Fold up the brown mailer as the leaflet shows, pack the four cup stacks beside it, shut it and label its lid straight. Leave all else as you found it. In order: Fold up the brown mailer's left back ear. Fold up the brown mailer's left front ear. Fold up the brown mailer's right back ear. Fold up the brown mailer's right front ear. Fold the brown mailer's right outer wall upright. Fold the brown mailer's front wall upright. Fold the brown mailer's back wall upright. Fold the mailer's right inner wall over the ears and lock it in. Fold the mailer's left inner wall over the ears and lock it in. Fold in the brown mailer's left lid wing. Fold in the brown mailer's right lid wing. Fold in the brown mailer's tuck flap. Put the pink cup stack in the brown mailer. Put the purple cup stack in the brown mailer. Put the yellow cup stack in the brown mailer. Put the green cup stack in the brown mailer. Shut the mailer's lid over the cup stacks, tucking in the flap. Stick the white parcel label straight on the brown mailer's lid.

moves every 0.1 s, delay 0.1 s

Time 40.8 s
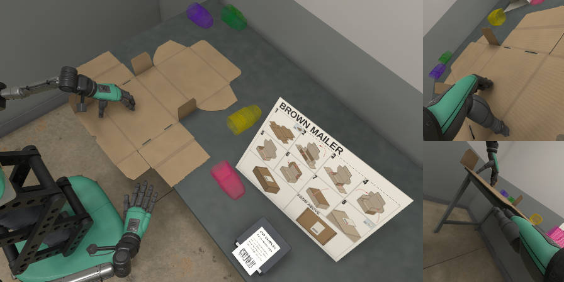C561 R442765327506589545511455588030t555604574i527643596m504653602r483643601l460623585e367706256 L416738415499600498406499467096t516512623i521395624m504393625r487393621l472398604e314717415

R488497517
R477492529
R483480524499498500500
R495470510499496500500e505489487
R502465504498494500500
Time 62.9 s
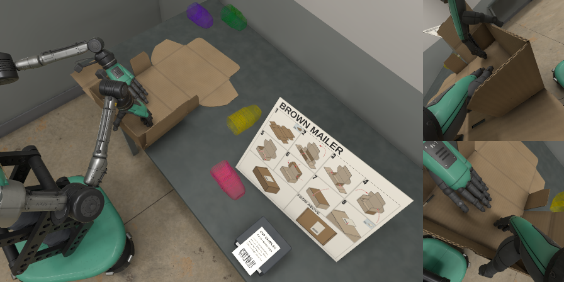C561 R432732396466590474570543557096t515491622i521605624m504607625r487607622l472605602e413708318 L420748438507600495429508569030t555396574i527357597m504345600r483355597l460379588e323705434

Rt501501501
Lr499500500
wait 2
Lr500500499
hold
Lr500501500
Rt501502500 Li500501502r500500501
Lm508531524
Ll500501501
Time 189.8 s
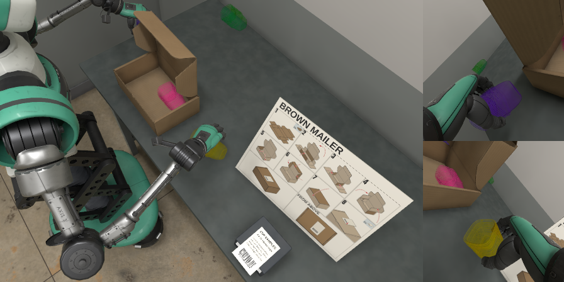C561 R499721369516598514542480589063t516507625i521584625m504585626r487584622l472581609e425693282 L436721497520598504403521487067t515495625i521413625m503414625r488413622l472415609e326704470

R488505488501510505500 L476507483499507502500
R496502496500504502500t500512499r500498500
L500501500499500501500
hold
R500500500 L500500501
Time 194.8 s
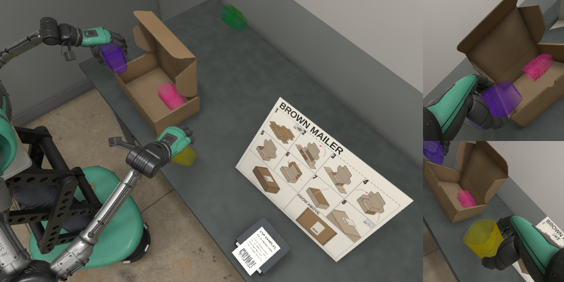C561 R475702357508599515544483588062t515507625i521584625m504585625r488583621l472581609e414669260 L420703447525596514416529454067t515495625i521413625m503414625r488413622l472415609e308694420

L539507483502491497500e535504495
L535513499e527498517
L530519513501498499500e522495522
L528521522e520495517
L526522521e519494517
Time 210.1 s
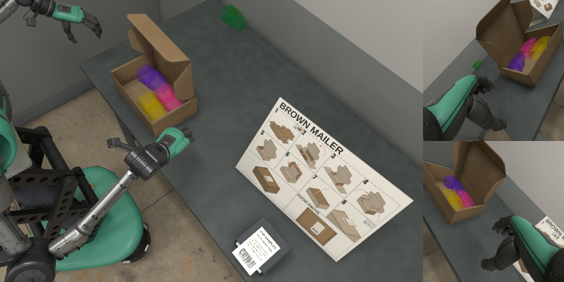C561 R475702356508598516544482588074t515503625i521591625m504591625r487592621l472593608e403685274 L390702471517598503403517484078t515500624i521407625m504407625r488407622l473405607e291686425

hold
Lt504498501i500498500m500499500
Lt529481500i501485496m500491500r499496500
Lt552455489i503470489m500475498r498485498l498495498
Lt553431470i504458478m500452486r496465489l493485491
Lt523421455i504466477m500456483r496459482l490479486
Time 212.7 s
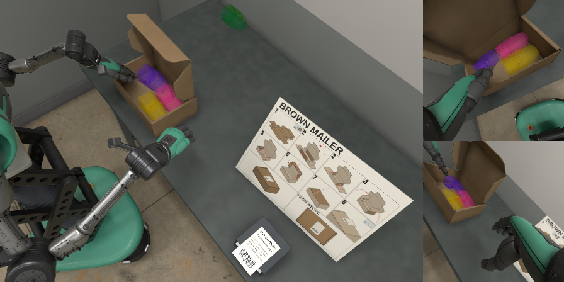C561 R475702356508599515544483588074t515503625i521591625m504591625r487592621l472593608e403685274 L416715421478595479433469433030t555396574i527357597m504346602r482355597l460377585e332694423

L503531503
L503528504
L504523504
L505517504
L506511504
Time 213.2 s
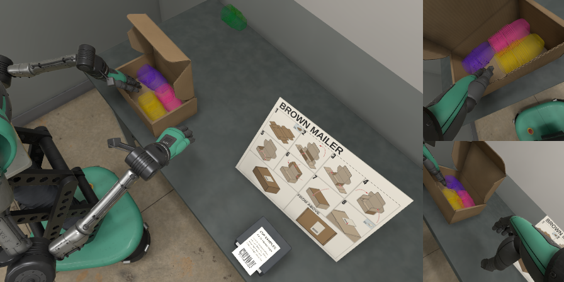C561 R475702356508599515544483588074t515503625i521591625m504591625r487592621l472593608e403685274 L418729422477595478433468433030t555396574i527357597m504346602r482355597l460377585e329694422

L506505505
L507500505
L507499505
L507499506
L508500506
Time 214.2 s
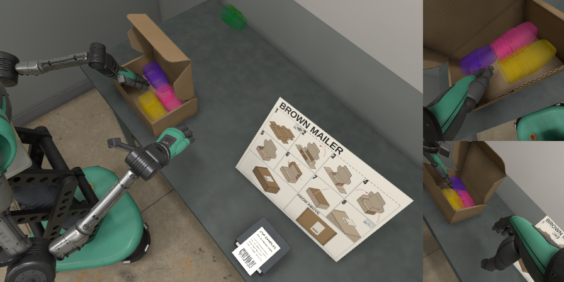C561 R475702356508599515544483588074t515503625i521591625m504591625r487592621l472593608e403685274 L424731427478595478433469433030t555396574i527357597m504347602r482355597l460377585e334693423

L491496493
L488492491
L488486491
L489478491
L491470492
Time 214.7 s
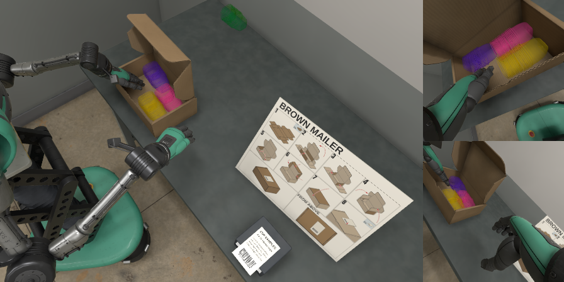C561 R475702356508599515544483588074t515503625i521591625m504591625r487592621l472593608e403685274 L419727424478595478433469433030t555396574i527357597m504347602r482355597l460377585e331694422

L492466494
L492464494
L491467498500501499500
L488473507501504497500
L484481520503508495500
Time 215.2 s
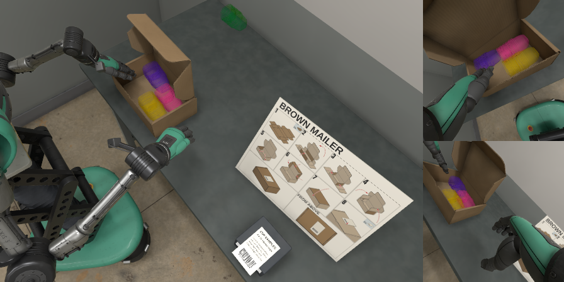C561 R475702356508599515544483588074t515503625i521591625m504591625r487592621l472593608e403685274 L415710422480596479432471433030t555396574i527357597m504347602r482355597l460377585e332694423

L480489533504512492500
L478494541505514490500e453490524
L477497544505515489500
L477497544505515489500
L477496544505514489500
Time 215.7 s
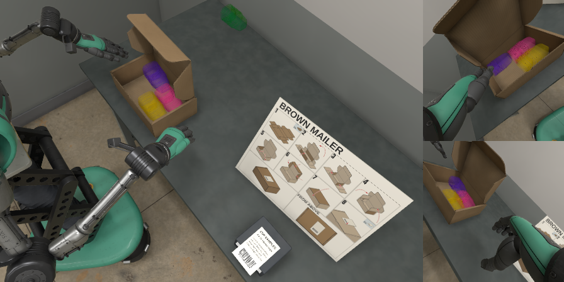C561 R475702356508599515544483588074t515503625i521591625m504591625r487592621l472593608e403685274 L405705441492599490414488450030t555396574i527357597m504347602r482355597l460377585e313690433

L477496543506514489500
L476496543506514489500
L476496544506514489500e459478500
L476496545506515488500e466479498
L481497537505512490500
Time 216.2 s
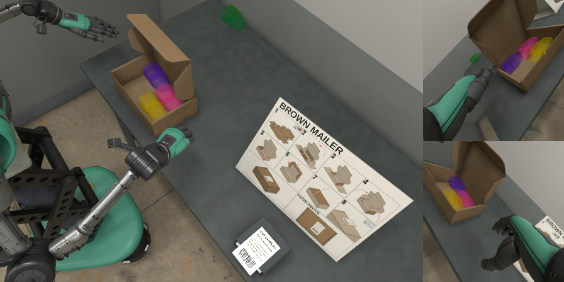C561 R475702356508598516544483588074t515503625i521591625m504591625r487592621l472593608e403685274 L394703463510599501404510475030t555396574i527357597m504347602r482355597l460377585e288678437

L490498520
hold
hold
hold
hold
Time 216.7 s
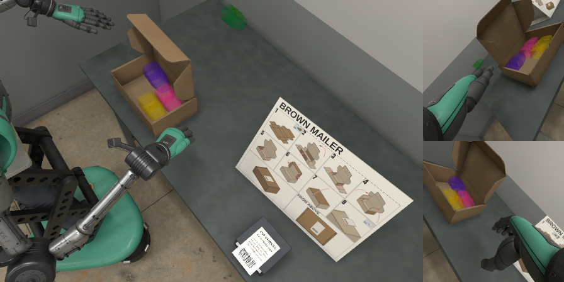C561 R475702356508599515544483588074t515503625i521591625m504591625r487592621l472593608e403685274 L390702471517598503403517483030t555396574i527357597m504347602r482355597l460377585e282674436

hold
B505503496
B513508487
B524514477
B533519470
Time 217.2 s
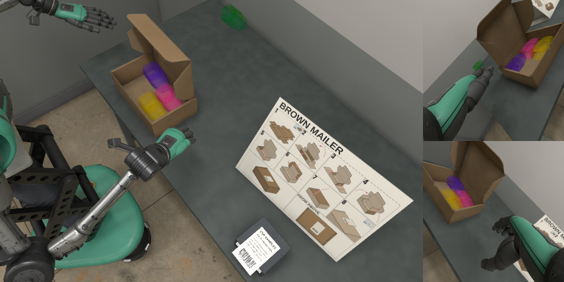C561 R476702356508598516546482587074t515503625i521591625m504591625r487592621l472593608e403685276 L394702472517598503403518485030t555396574i527357597m504347602r482355597l460377585e284674440

B539522465
B541524462
B540523463
B536520467
B529516473
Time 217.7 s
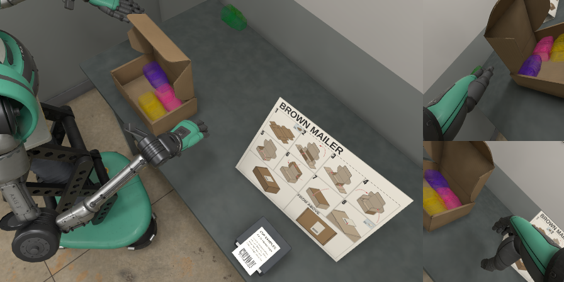C561 R486702363510599514557483580074t515503625i521591625m504591625r487592621l472593608e402685290 L419703489517599500401517498030t555396574i527357597m504347602r482355597l460377585e305674468

B519511481
B509505491
hold
hold
hold
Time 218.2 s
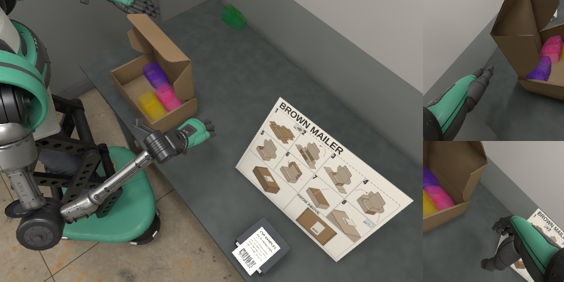C561 R489702363510599514561483578074t515503625i521591625m504591625r487592621l472593608e403685297 L429702492517599499401517502030t555396574i527357597m504347602r482355597l460377585e316674480

hold
hold
hold
hold
hold
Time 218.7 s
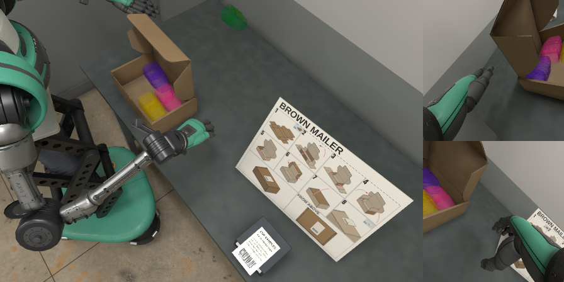C561 R489702363510599514561483578074t515503625i521591625m504591625r487592621l472593608e402685297 L429703492517599499401517502030t555396574i527357597m504347602r482355597l460377585e316674480

hold
R500504500e501500495 L500504500e499502502
R500512500e503504490 L500512501e498507504
R500521500e504510487 L500521500e498514505
R500526500e504514488 L500526500e499518504
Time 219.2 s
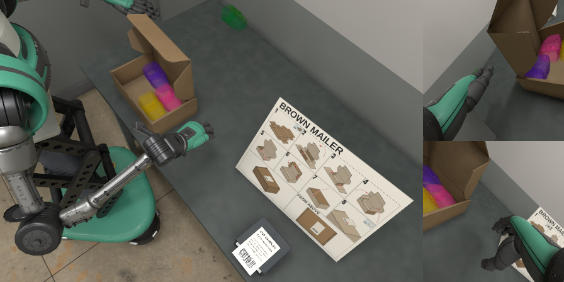C561 R489706363510599513561483578074t515503625i521591625m504591625r487592621l472593608e403685295 L428706492517599500402517502030t555396574i527357597m504347602r482355597l460377585e315675480

R501527500e503515490 L500527500e499519503
R500524500e503515492 L500524500e499519503
R500522500e503516493 L500522500e500519503
R500521500e503516493 L500521500e500519503
R500519500e504515493 L500519501e500519502
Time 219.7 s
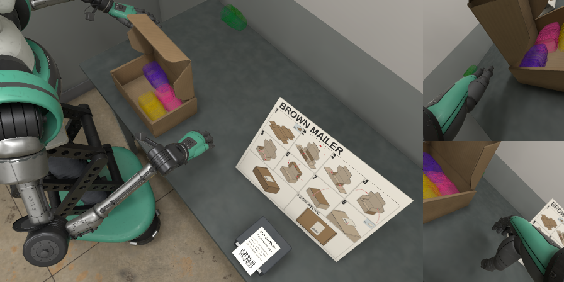C561 R489719363510599514561483578074t515503625i521591625m504591625r487592621l472593608e404693290 L429720492517599499401517502030t555396574i527357597m504347602r482355597l460377585e314685482

R500512500e505512493 L500513500e500517503
Re504505494 L500504500
L500499500
hold
hold
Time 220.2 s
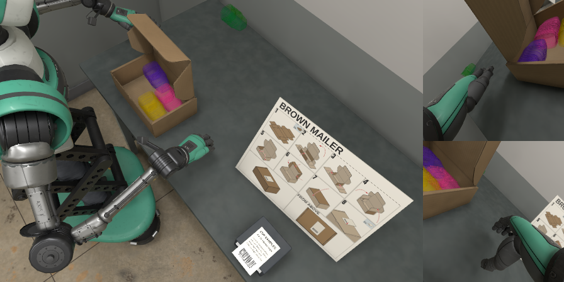C561 R489723363511599514560483578074t515503625i521591625m504591625r487592621l472593608e406698287 L429724492517599500402517502030t555396574i527357597m504347602r482355597l460377585e314692483

hold
L521502508500497499500
L541504517500494498500
L551504521501493498500
L551504521501494498500
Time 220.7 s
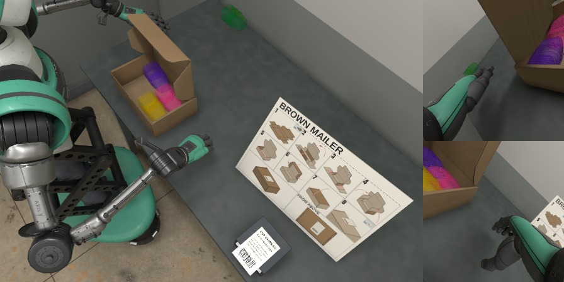C561 R489723363511598514561483578074t515503625i521591625m504591625r487592621l472593608e406698287 L439725496519598500402519497030t555396574i527357597m504347602r482355597l460377585e322693487

L551503520501494498500
L551503519500493497500
L551503519501493497500
L551504520501493497500
L551504520501493497500
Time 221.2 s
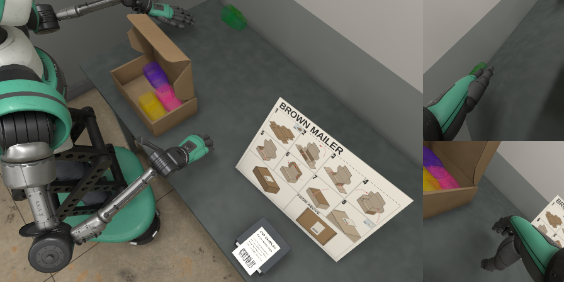C561 R489724363511599514561483578074t515503625i521591625m504591625r487592621l472593608e406698287 L466726507521598503403522486030t555396574i527357597m504347602r482355597l460377585e348700490

L551504519501493497500
L551503519501494497500
L550503520501494497500
L550503520501493497500
L547503518501493498500
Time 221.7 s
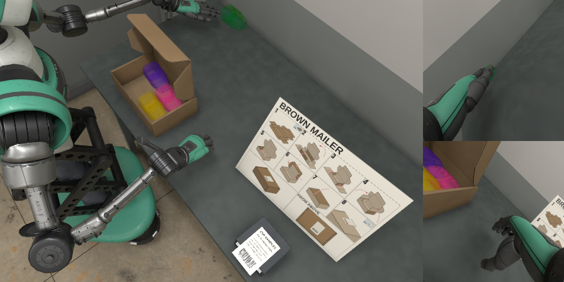C561 R489724363511599514561483578074t515503625i521591625m504591625r487592621l472593608e406698287 L492728518525597506407525474030t555396574i527357597m504347602r482355597l460377585e375698486

L531502511
hold
hold
L499499500501500499500
L501501501
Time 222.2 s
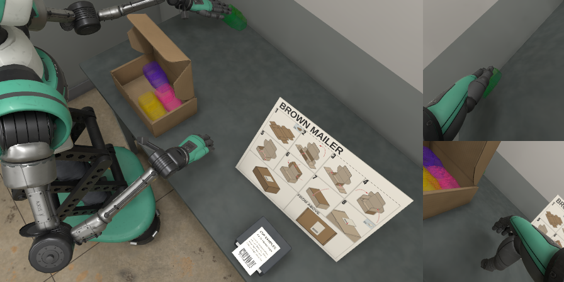C561 R489724363510599514561483578074t515503625i521591625m504591625r487592621l472593608e406698287 L503729522526596508408527470030t555396574i527357597m504347602r482355597l460377585e389692483

L508509506501499499500
L514515511
L510516509
L504514504
L500510501501500499500
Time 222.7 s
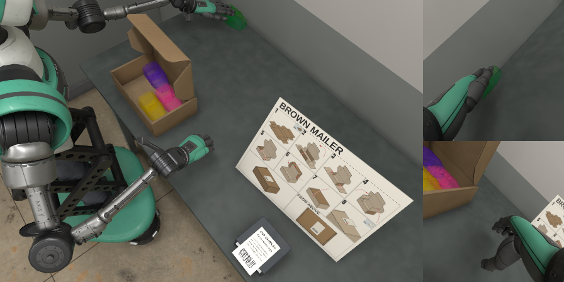C561 R489724363510599514561483578074t515503625i521591625m504591625r487592621l472593608e406698287 L507735525526596509409528470030t555396574i527357597m504347602r482355597l460377585e395689482

L498505499
L492503498m500504503
L485501498m501504503
L477501497m500504504
L470503497m499500498
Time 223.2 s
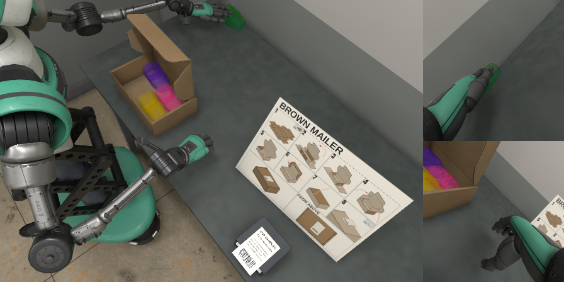C561 R489724363510599514561483578074t515503625i521591625m504591625r487592621l472593608e406698287 L503736525528595510409530470029t555396574i527357597m506348604r482355597l460377585e391692482

L468503497m498498497
L469502497m498497495
L470500496
L469500496m500497496
L470500495
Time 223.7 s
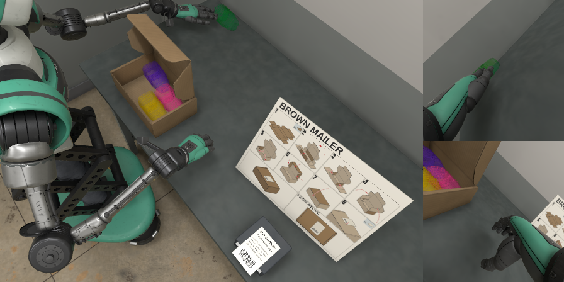C561 R489724363510599514561483578074t515503625i521591625m504591625r487592621l472593608e406698287 L487737523528596510409529470029t555396574i527357597m504349605r482355597l460377585e374700484

L470500496
L470501496
L470501496
L470501495
L472500496
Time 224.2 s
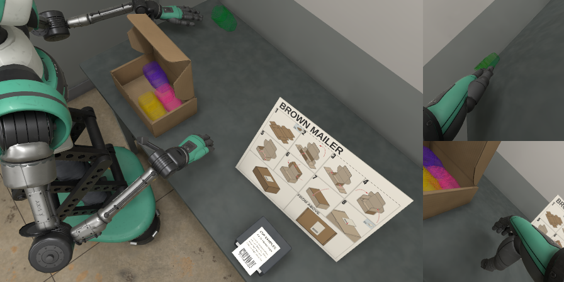C561 R489724363510599514561483578074t515503625i521591625m504591625r487592621l472593608e406698287 L471737520528596510409529470029t555396574i527357597m504349605r482355597l460377585e357703485

L482500498
hold
hold
L501500500
hold
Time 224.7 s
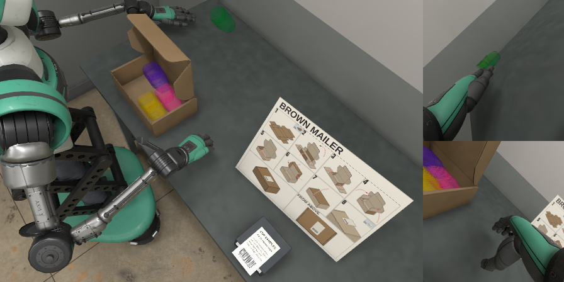C561 R489724363510599514561483578074t515503625i521591625m504591625r487592621l472593608e406698287 L465737519527596510409529470029t555396574i527357597m504349605r482355597l460377585e349703486

hold
hold
hold
hold
L510487496497494504500
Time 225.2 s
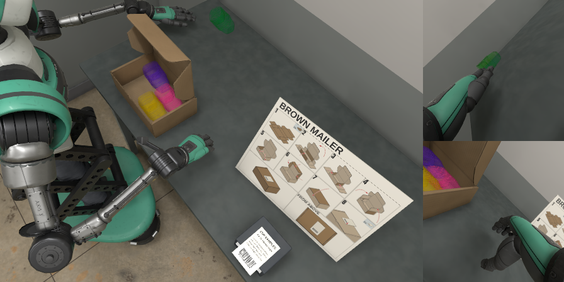C561 R489724363510599514561483578074t515503625i521591625m504591625r487592621l472593608e406698287 L465737519527596510409529470029t555396574i527357597m504349605r482355597l460377585e349703486

L520474492495488508500
L528468492495486509500
L531473496497488508500
L538483503498492506500
L544494509
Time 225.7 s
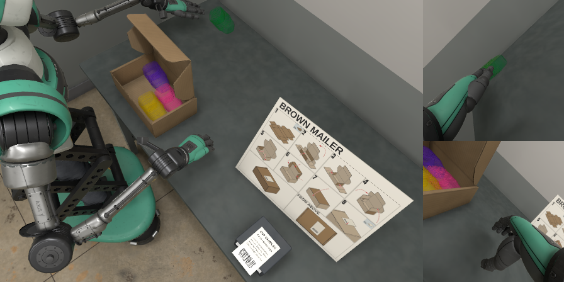C561 R489724363510599514561483578074t515503625i521591625m504591625r487592621l472593608e406698287 L477726517514599507414515452029t555396574i527357597m504349605r482355597l460377585e366703484

L548501513
L549503514
L543507513
L534511511
L519515507
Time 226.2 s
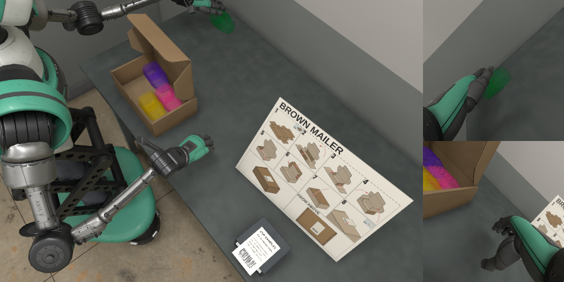C561 R489724363510599514561483578074t515503625i521591625m504591625r487592621l472593608e406698287 L500727523511599506414512450029t555396574i527357597m504349605r482355597l460377585e392691482

L507517504
L501517502
L500513501
L499507500
hold
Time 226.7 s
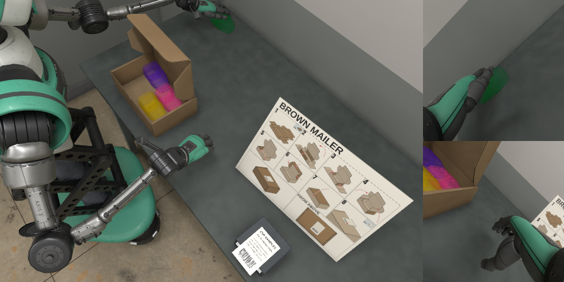C561 R489724363510599514561483578074t515503625i521591625m504591625r487592621l472593608e406698287 L504734525513599507414514450030t555396574i527356597m504348604r482355597l460377585e398687479

Lm500499498
Lm500499497
L498503501m500499497
L491503500m500499497
L482503498m500499497
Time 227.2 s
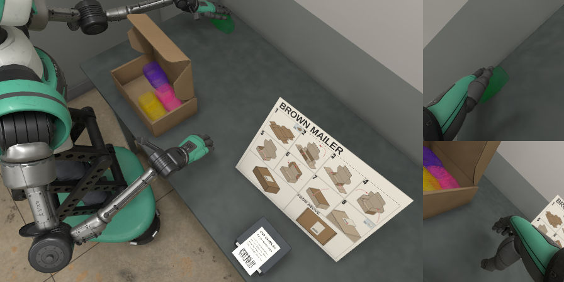C561 R489724363510599514561483578074t515503625i521591625m504591625r487592621l472593608e406698287 L504734525513599507415515450030t555396574i527356596m504347603r482355597l460377585e398688479

L477503498m500499496
L476503498
L476502498
L476501497i499502502m500499500r500501501
L477501497m500500502
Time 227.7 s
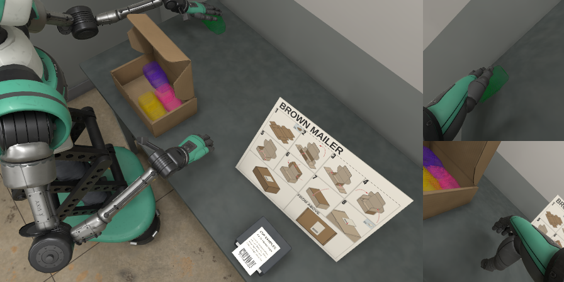C561 R489724363510599514561483578074t515503625i521591625m504591625r487592621l472593608e406698287 L492734523513599507414515450031t555396574i527355595m505346599r482354597l460377585e386696481

L477502497i499503503
L477502498i499503503
L477502498
L476502498i499503503
L478502497i499503504
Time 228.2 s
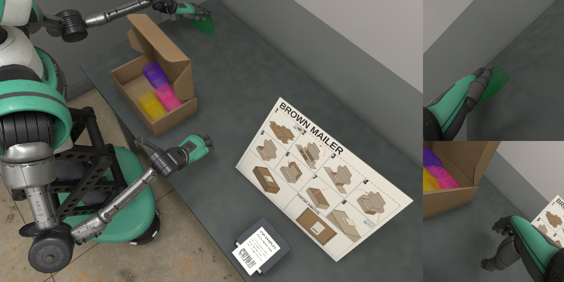C561 R489724363510599514561483578074t515503625i521591625m504591625r487592621l472593608e406698287 L481734522513599507414515450030t555396574i527356596m505346601r482355597l460377585e375701483

L485502498i499503503
hold
Li499503504
Li499502503
L499500500i499503504
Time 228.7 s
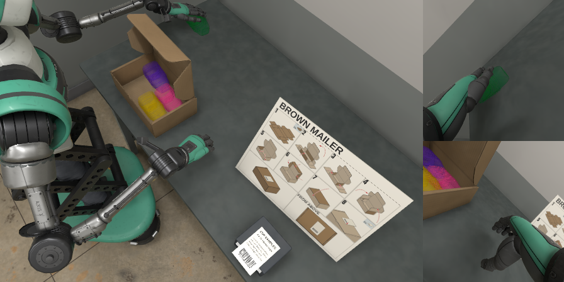C561 R489724363510599514561483578074t515503625i521591625m504591625r487592621l472593608e406698287 L476734521513599507414515450030t555396574i527356596m505346602r482355597l460377585e369703483

L499493500
L500485501
L505477503499500502500i500502502
L511471506498500503500i501498498
L519466511497500505500
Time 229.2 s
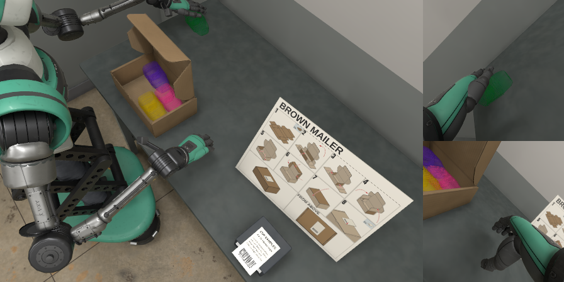C561 R489724363510599514561483578074t515503625i521591625m504591625r487592621l472593608e406698287 L477727522511599506414513450029t555396574i526359600m505346602r482355598l460377585e370701485

L525462515496500506500i501498497
L528460517496500506500
L527463515497500506500
L517476509498500504500
L506490503
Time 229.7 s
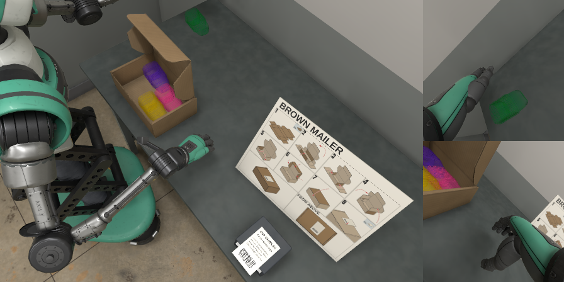C561 R489724363510599514561483578074t515503625i521591625m504591625r487592621l472593608e406698287 L490709529500600500414500450030t555396574i527357597m505346602r482355598l460377585e391685488

hold
hold
hold
Lt511507505i498504506m500507507r500501501
Lt523532521i494515516m499545524r501520515l500507507
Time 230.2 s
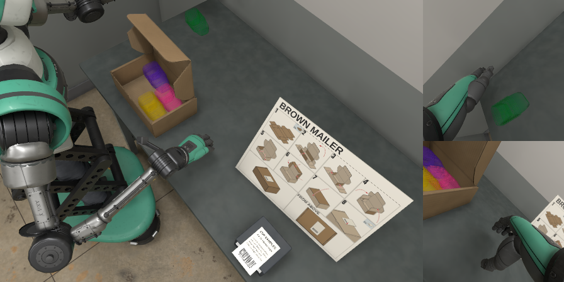C561 R489724363510599514561483578074t515503625i521591625m504591625r487592621l472593608e406698287 L490708530500600499414499450030t555396574i527357597m505346602r482355598l460377585e394682488

Lt515563539i490529523m500592509r504572519l505539519
Lt481586546i491531521m501598472r507599486l515575503
Lt442588531i494524513m502565450r506579456l518574470
Lt448558514r504537453l507546458
Lt464532499
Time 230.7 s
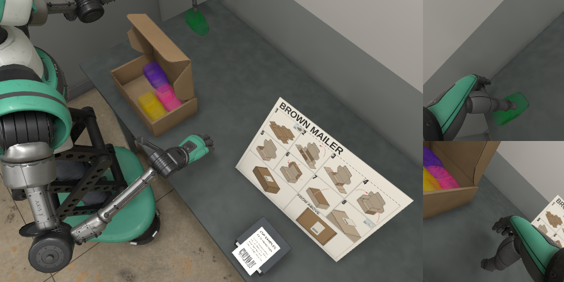C561 R489724363510599514561483578074t515503625i521591625m504591625r487592621l472593608e406698287 L490708530500600499414500450055t539493626i516392623m505455583r489458582l473459580e394682488

Lm501501496r501501493l504500490
L500503500t493499500i500503501r500500495l502499496
L499520501501500500500i500504502m500500499
L498538501501499499500
L498540500i500503501
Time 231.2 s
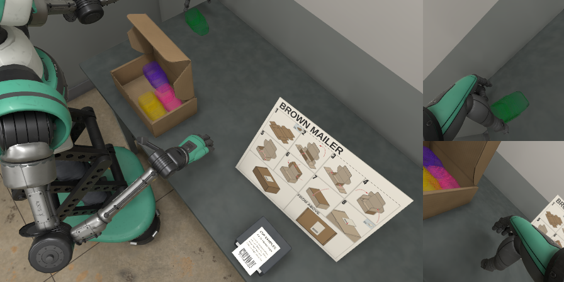C561 R489724363510599514561483578074t515503625i521591625m504591625r487592621l472593608e406698287 L490714530500600500414500450066t515508624i515397625m506457574r490460567l479461559e393683488

L499530500t500494501i500506501m500500499r500500498l500500499
L499523500501500500500t500499500i499500500m501500500r500500499l500500501
L499521500t500494500i500505500m500500501l500500501
L500515500t500491499i500508499m500500501r500500501
L500508500i500510499
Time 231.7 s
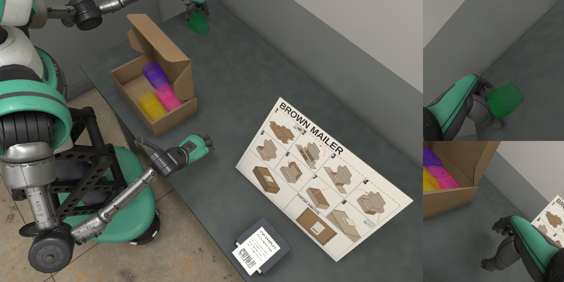C561 R489724363510599514561483578074t515503625i521591625m504591625r487592621l472593608e406698287 L490728530500600501414501449057t515502625i515404626m506457574r490460565l478461560e391688485

L500503500t500491499i500509499
Lt500497500i500503500m500500499l500500499
Lt500491500i500509500m500500497r500500498l500500498
Lt501487500i501513500r500500497l501500497
Lm500500497
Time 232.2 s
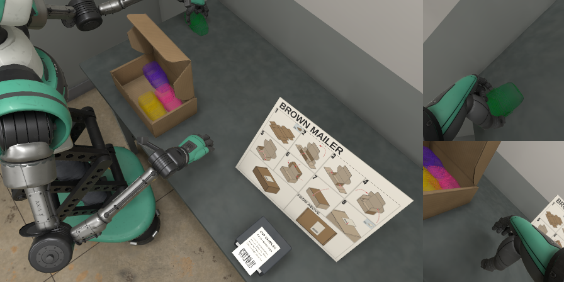C561 R489724363510599514561483578074t515503625i521591625m504591625r487592621l472593608e406698287 L490730530501600501414501449042t515492624i515414625m506457573r490460565l478461559e391689485

Li501512500m500500497r500500497l501499497
Lt500488499m500500497r500500497
Lm500500497l501500498
Lm500500497r500500497l500500498
hold
L500497500m500500497r500499497l500500498
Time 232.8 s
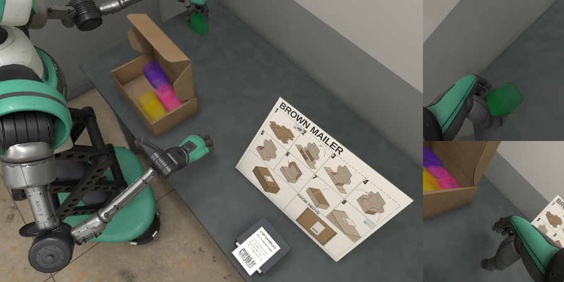C561 R489724363510599514561483578074t515503625i521591625m504591625r487592621l472593608e406698287 L490730530501600501414501449041t515491624i515415626m506456568r490460561l479460555e391689485

L500492500
L500479500m500500497r500499498l500499498
L500466500
L499457499
L497457498500501500500m500499499r500499499l500499499
